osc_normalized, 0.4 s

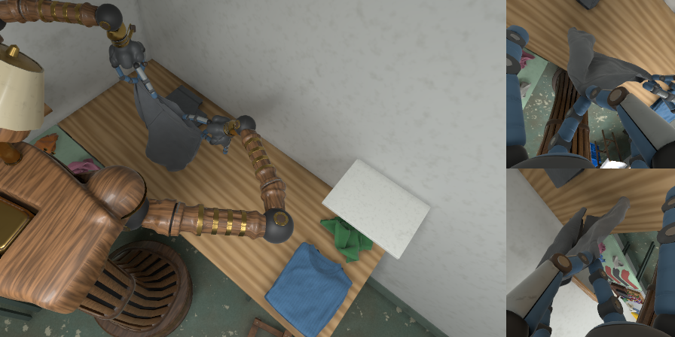R 599 -204 1266, 8 69 -72, -100 2 -8, 0, tips 0 -9 181, 129 0 171, 1 8 182, -115 0 177. L 596 74 1485, 8 -6 -99, 89 -44 10, 0, tips 0 3 178, 116 0 177, -2 -15 176, -116 0 177. Base. Camera -144 -686 2520, 47 15 -87, 40 -91 6

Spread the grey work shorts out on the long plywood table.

[-0.030, -0.004, 0.116, -0.160, -0.021, -0.014, 1.00, 0.000, 0.000, 0.000, 0.000, 0.000, 0.000, 0.000, 0.000, 0.000, 0.000, 0.000, 0.000, -0.024, 0.130, -0.064, -0.064, 0.054, 0.366, 1.00, 0.000, 0.000, 0.000, 0.000, 0.000, 0.000, 0.000, 0.000, 0.000, 0.000, 0.000, 0.000, 0.000, 0.000, 0.000]
